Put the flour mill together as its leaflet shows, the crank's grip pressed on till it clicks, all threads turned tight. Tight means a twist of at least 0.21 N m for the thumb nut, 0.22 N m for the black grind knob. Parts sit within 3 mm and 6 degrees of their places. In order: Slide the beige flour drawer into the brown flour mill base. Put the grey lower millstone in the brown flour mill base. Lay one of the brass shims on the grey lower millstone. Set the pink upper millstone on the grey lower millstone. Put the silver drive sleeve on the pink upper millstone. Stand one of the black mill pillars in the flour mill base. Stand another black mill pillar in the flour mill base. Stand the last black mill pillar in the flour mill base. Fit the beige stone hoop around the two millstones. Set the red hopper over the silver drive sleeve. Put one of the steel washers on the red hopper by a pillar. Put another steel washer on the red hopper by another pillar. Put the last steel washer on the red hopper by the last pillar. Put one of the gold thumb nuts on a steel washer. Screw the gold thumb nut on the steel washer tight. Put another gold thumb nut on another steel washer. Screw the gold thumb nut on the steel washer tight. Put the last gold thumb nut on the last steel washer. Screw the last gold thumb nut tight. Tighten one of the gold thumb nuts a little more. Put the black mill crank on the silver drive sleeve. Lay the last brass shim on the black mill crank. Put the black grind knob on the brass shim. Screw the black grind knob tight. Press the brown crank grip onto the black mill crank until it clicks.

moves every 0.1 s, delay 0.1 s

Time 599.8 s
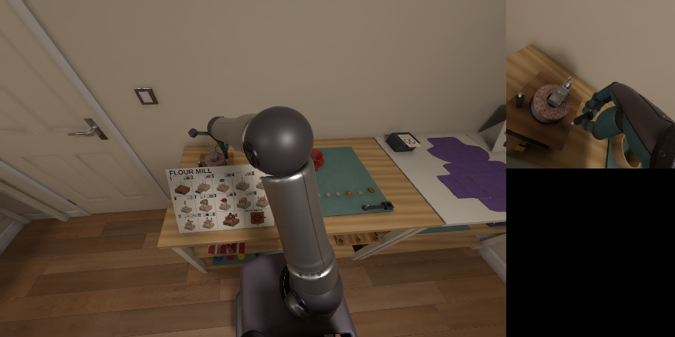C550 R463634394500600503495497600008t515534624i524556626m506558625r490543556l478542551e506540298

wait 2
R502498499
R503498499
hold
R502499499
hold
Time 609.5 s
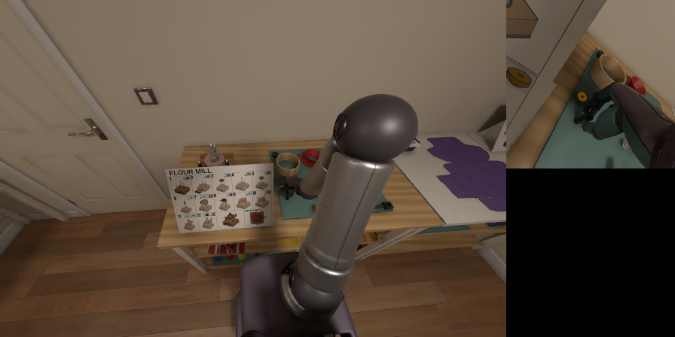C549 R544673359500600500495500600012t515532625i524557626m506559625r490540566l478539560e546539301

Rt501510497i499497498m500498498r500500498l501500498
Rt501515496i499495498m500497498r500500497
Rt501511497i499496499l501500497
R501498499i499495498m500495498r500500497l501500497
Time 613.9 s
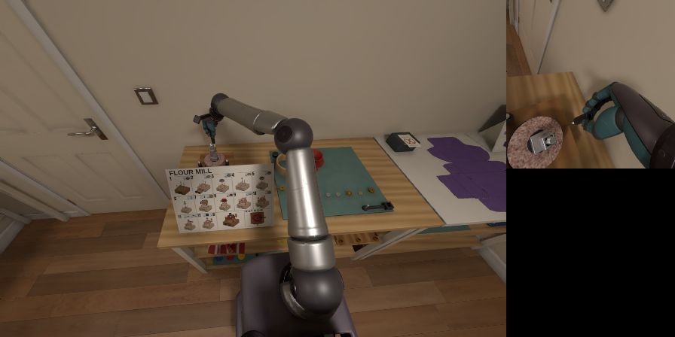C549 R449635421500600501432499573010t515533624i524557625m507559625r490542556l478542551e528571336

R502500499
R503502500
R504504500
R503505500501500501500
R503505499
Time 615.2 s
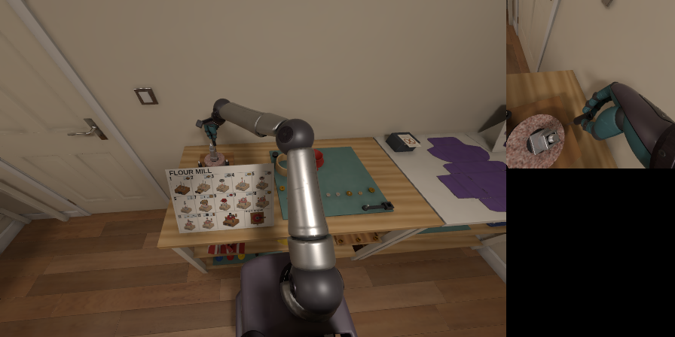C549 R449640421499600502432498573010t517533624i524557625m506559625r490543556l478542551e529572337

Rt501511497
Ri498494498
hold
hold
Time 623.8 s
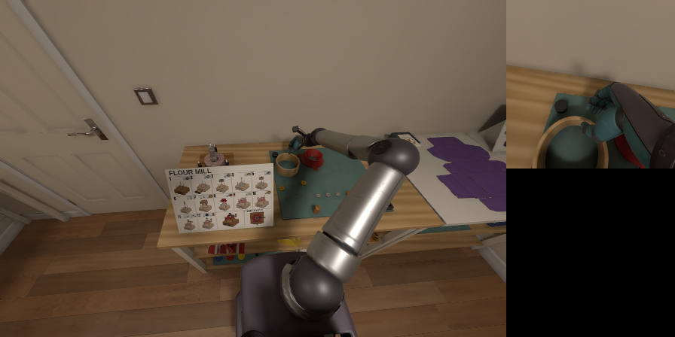C549 R554666426457590500517508598023t515528624i521566625m504566625r488567621l472569609e587575321

R499511499500501500500e503509503
R499516499e503511505
R499516498e502510505
R499514498e501509505
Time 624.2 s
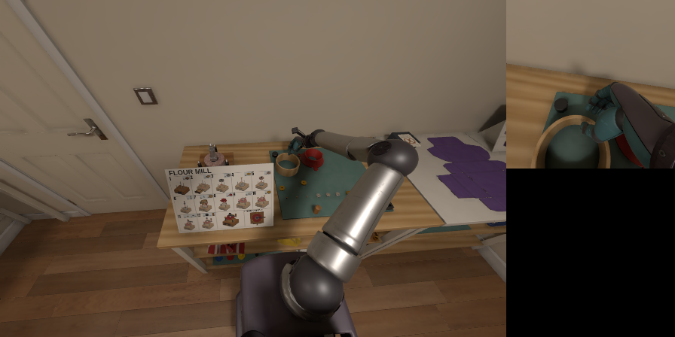C549 R554669426457590500518508598023t515528624i521566625m504566625r488567621l472569609e587577322

R499512498e501507504
Re500505504
hold
hold
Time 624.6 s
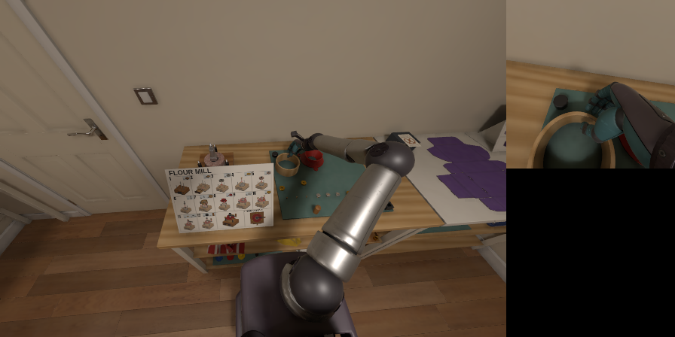C549 R553673425457590500518508598023t515528624i521566625m504566625r488567621l472569609e588579323

Rt500504500i500496500m500496500r500495500l500495500
hold
Ri500496500m500495500r500495500l500495500
Rt500503500i500496500m500495500r500495500l500494500
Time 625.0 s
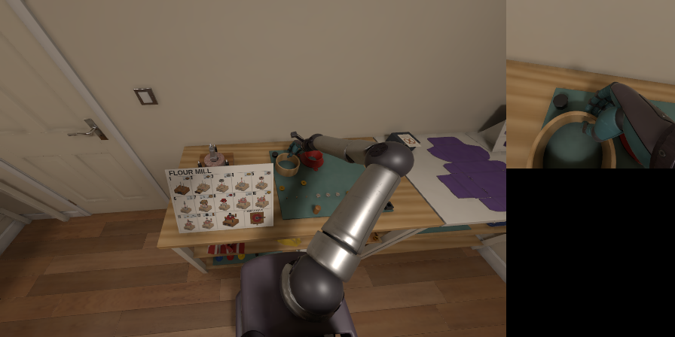C549 R553674425457590500518508598018t515530624i521563625m504563625r488563622l472565609e588579323

Rt500503500i500496500m500495500r500495500l500494500
Ri500496500m500495500r500495500l500494500
Rt500503500i500496500m500495500r500495500l501494500
Rt499503500i500496500m500495500r500495500l501495500
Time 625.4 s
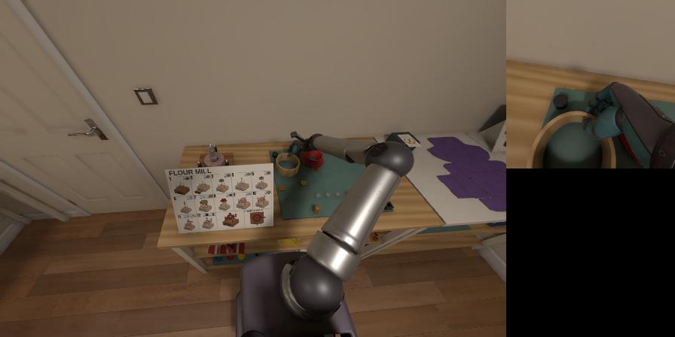C549 R553674425457590500518508598009t516534624i521558625m504557625r488557622l472558609e588579323

Rt499503500i500495500m500499500r500495500
Rt500504500i500495500m500501500r500496500
Rt501500500m500499500r500496500l500498500
Rt501510497i500496498m500496499l500497500
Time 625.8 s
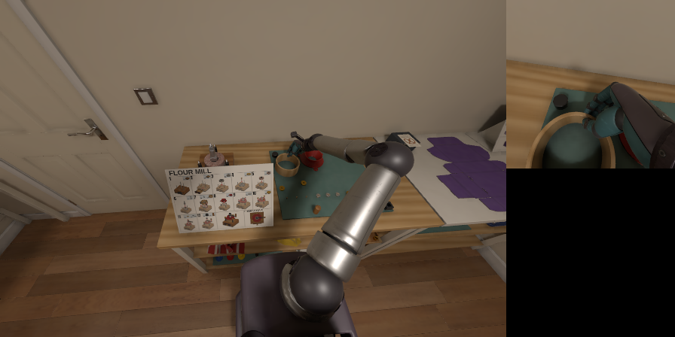C549 R553673425457590500518508598004t515536624i521554626m504555625r488552622l473553609e588579323

R500500499t502520492i499490495m500493497
Rt503528487i499487493m501492496
Rt503526488r501495498
Rt503526489i499486494m501492497
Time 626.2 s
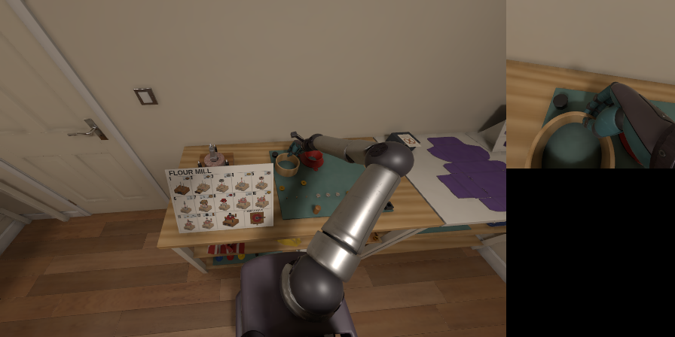C549 R553674425457590500518508598000t515538624i521553625m504553625r487550622l473551610e588579323

Rm500492496
hold
Ri498485493
hold
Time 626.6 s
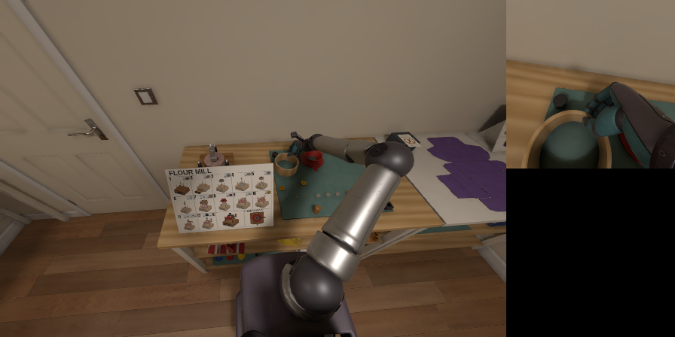C549 R553674425457590501518508598000t516538624i522554625m504553625r488548621l473551609e588579323

hold
R500496499
R500492499
R500488499
R499487499
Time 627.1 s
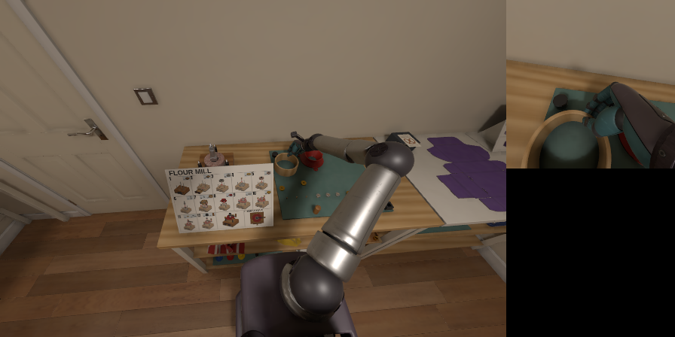C549 R553673425457590501518508598000t516538624i522554625m504553625r488548621l473551609e588579323

hold
R499494499
R500497499
Rt501526488m501493497r500499499
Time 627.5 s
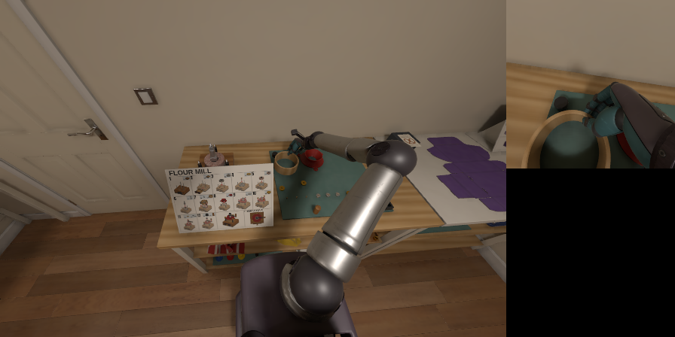C549 R553670425457590501518508598000t516538624i522553625m504553625r488548621l473551609e587577322

hold
hold
R490489497499503501500
R479477495499506501500
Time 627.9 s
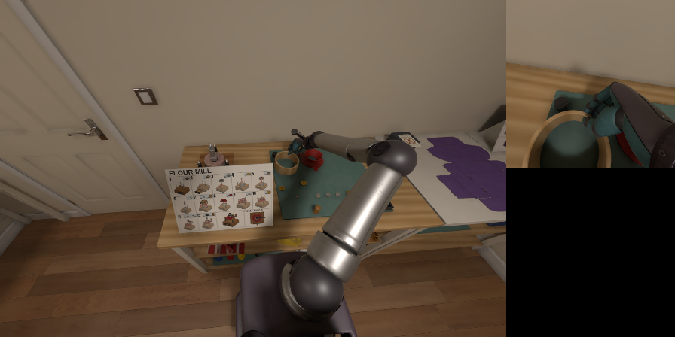C549 R553670425457590501518508598000t516538624i522553625m504553625r488548621l473551609e587577322

R466464492500510501500
R458457490500512500500
R454453488500513500500
R453450488499514500500
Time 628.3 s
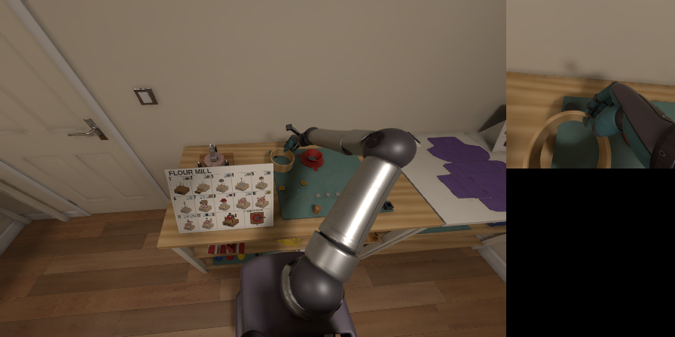C549 R545661424457590504526508596000t516538624i522553625m504553625r488548621l473551609e577565321

R452450488499514500500
R452449488499514500500
R452450488499514500500
R453449488500514500500
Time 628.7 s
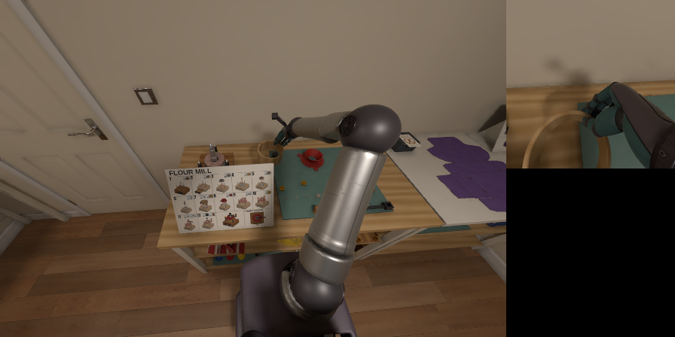C549 R528644420458590511543509590000t516538624i522553625m504553625r488548621l473551609e549547313

R453450488500514500500
R453450488500514500500
R452450488499514501500
R452451488499515501500
